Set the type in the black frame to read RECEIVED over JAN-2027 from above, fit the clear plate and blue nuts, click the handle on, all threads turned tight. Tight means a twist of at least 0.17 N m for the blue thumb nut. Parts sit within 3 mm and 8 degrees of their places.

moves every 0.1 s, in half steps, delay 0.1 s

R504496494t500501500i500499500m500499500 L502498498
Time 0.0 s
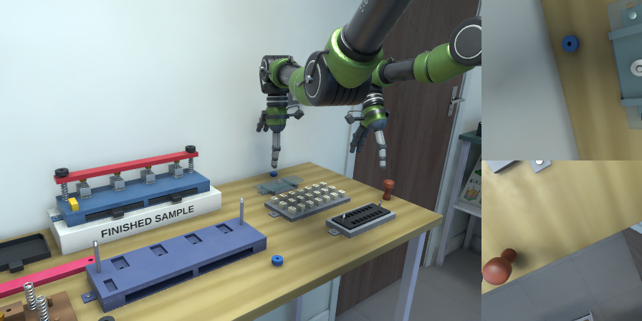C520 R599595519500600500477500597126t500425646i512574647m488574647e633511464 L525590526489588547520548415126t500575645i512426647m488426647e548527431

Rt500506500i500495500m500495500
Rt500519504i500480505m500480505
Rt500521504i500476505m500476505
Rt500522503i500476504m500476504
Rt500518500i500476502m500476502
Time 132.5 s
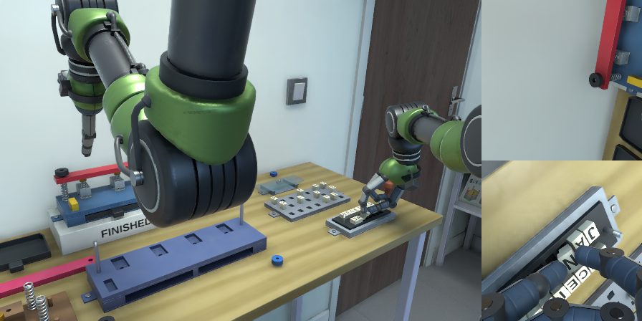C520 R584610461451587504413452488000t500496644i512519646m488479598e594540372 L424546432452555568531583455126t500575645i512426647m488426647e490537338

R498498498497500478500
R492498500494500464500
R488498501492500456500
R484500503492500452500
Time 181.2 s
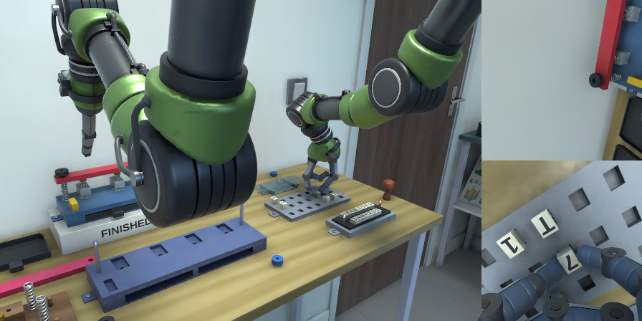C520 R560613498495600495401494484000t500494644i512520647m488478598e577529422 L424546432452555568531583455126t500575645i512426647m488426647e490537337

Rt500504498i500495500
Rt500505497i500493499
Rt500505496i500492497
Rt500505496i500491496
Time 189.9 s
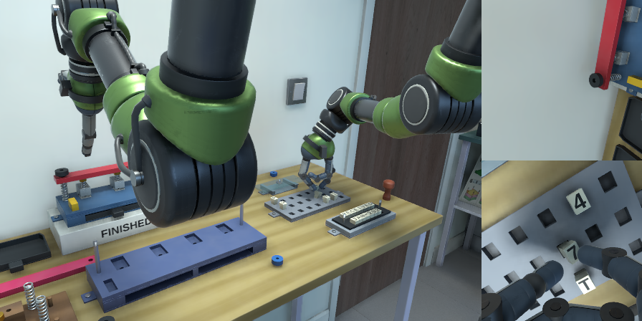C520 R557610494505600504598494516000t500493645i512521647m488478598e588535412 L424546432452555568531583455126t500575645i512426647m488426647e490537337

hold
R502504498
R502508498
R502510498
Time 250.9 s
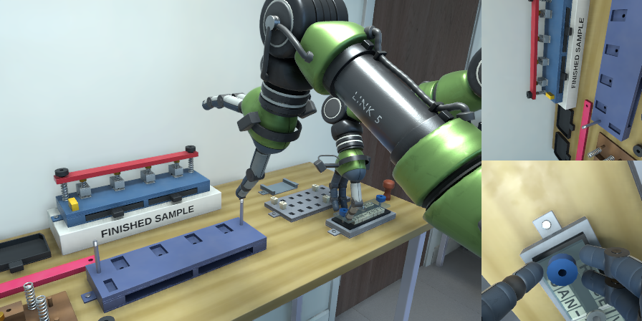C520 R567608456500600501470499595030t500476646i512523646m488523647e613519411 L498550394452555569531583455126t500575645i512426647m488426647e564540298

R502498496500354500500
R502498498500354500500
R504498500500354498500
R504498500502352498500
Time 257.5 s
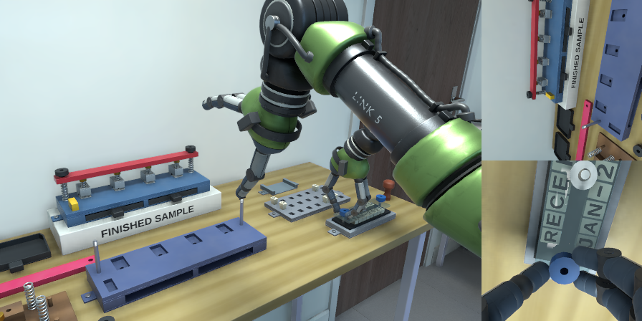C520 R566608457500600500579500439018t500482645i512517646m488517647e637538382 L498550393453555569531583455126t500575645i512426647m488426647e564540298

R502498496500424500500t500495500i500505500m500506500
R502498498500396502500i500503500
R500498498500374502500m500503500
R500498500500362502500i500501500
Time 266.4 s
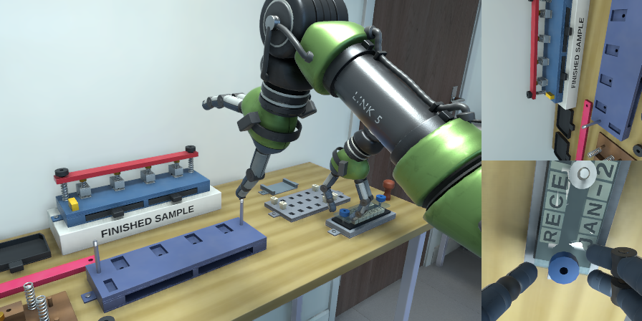C520 R566608457500600500578500437039t500471646i512528647m488528646e637538382 L498550393453555569531583455126t500575645i512426647m488426647e564540298

R502466498506498506500
R502462498506488506500
R504466498508476506500
R506478500508462504500
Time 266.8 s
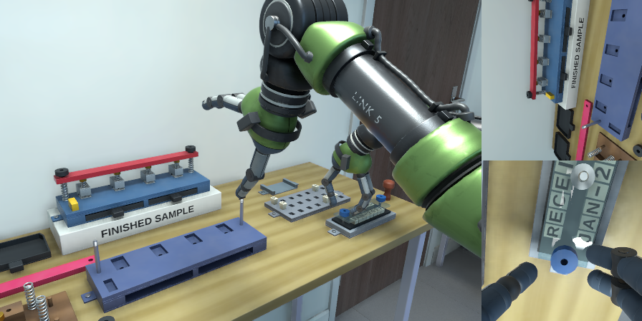C520 R566604457497600503580504440039t500471646i512528647m488528646e639538380 L498550393453555569531583455126t500575645i512426647m488426647e564540298

R508488502508448504500
R510496506510436504500
R512498507512426503500
R516500507516416501500
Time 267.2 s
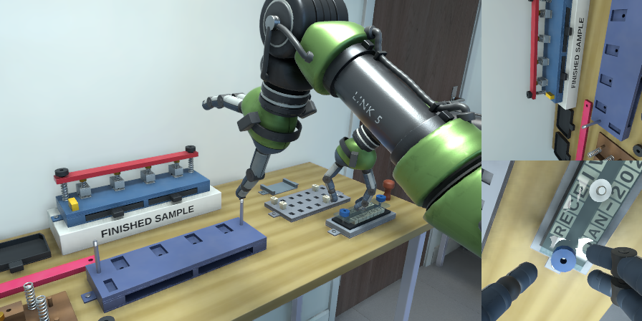C520 R567602457494600507594508466039t500471646i512528647m488528646e640538380 L498550393453555569531583455126t500575645i512426647m488426647e564540298

R516498509518406501500
R518498509522398499500
R521498513524392497500
R523498513526386493500
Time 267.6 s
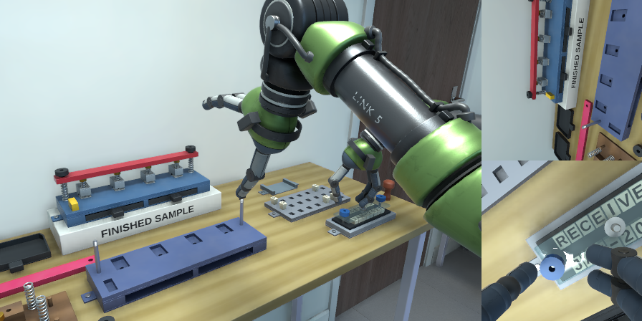C520 R570602459489599513598508519039t500471646i512528647m488528646e640538383 L498550393453555569531583455126t500575645i512426647m488426647e564540298

R523498515527382489500
R525498515529376487500
R525498515529372483500
R527498515531370477500
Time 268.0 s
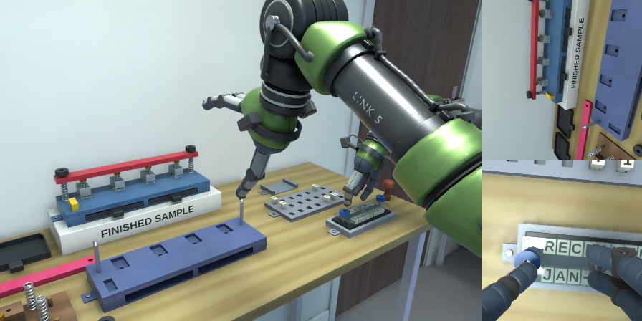C520 R574602462484597520564494577039t500471646i512528647m488528646e638536389 L498550394453555569531583455126t500575645i512426647m488426647e564540298

R527496517531368473500
R529498515531366469500
R529498515528364467500
R529498517526362463500
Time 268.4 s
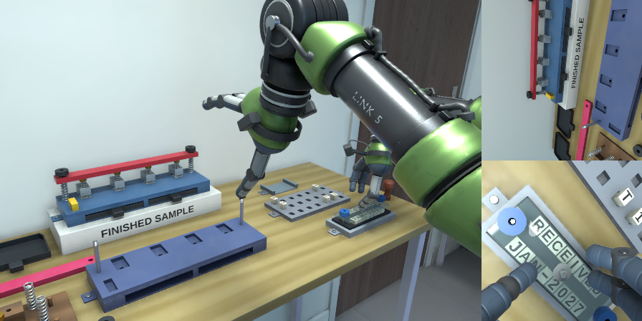C520 R578602465482595525492473596039t500471646i512528647m488528646e633534395 L498550394453555569531583455126t500575645i512426647m488426647e564540298

R527498517524362461500
R527498517522362459500
R527496517520362459500
R529498517518362459500
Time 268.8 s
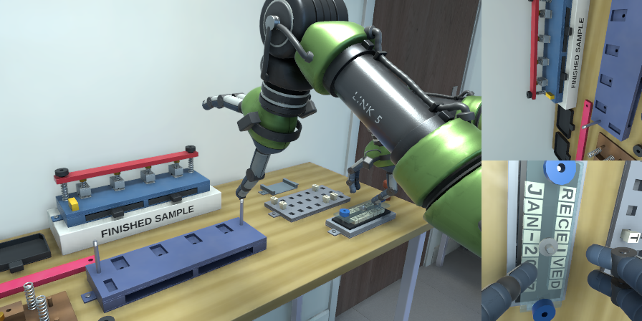C520 R583602468483596524422472556039t500471646i512528647m488528646e630533396 L498550394453555569531583455126t500575645i512426647m488426647e564540298

R529498517516364461500
R529498517514366461500
R529498517510368463500
R527498517506372466500
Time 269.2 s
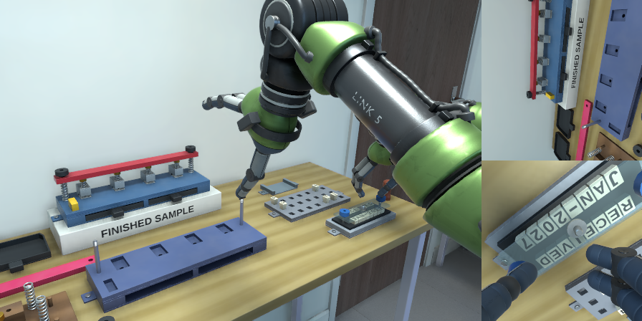C520 R587602471486597520402490482039t500471646i512528647m488528646e631535391 L498550393453555569531583455126t500575645i512426647m488426647e564540298

R525498515502376468500
R525498515501380472500
R523498513499386476500
R521498513497392480500
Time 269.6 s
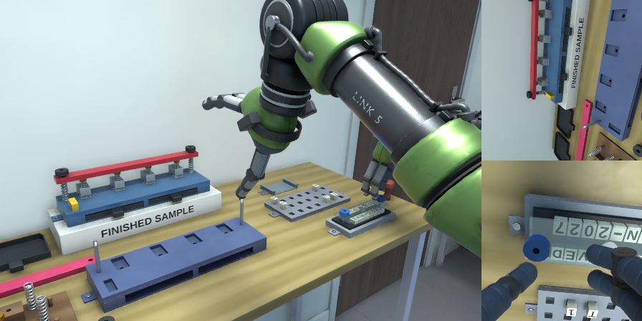C520 R591602474492599513437505422039t500471646i512528647m488528646e636537385 L498550393453555569531583455126t500575645i512426647m488426647e564540298

R521498511497400482500
R517498511497408486500
R516498509497416488500
R512500507496426490500
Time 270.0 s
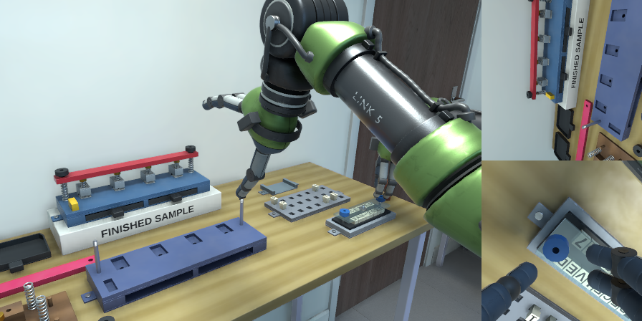C520 R594602476496600506490506401039t500471646i512528647m488528646e640538382 L498550393453555569531583455126t500575645i512426647m488426647e564540298

R510502506496434492500
R506506504494448494500
R504508504494462496500
R502506502494478496500
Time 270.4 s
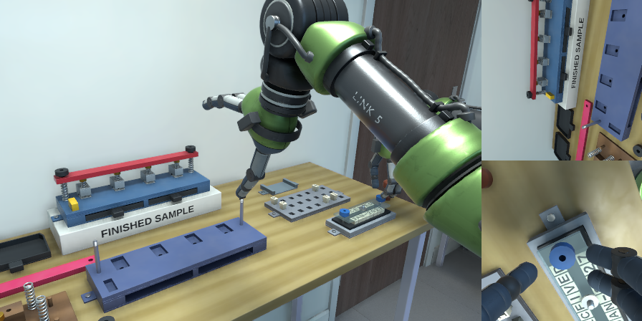C520 R596603477499600502526502403039t500471646i512528647m488528646e642538383 L498550394453555569531583455126t500575645i512426647m488426647e564540298

R502504500
hold
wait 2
R502506498t500504500i500496500m500495500
R502512498t500507498i500495499m500496499
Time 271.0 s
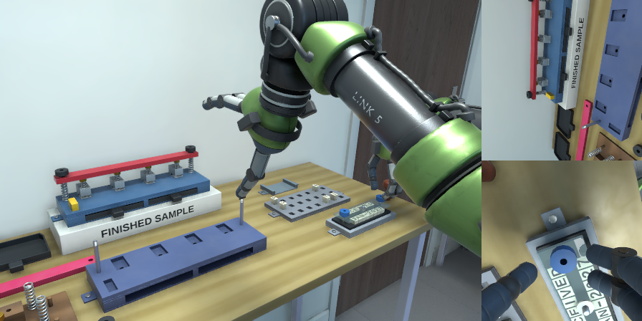C520 R596603477500600500532500405039t500471646i512528647m488528646e641538384 L498550393453555569531583455126t500575645i512426647m488426647e564540298

R502518498t500503500i500497500m500497500
R502518498t500507498i500495499m500496499
R500514498t500513496i500490498m500490498
R500510498t500502500i500498500m500499500
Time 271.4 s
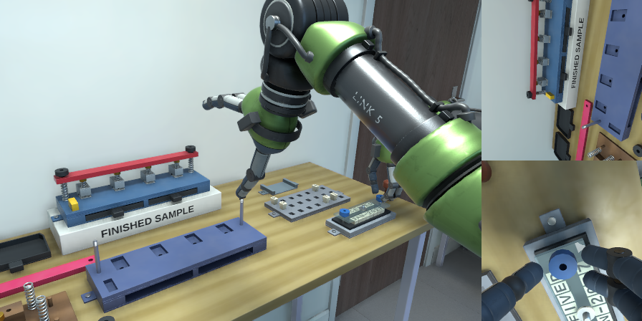C520 R596606477500600500532500405030t500476645i512524646m488524646e641538385 L498550394453555569531583455126t500575645i512426647m488426647e564540298

Rt500495502i500502501
Rt500490503
Rt500494501
Rt500498500m500501501
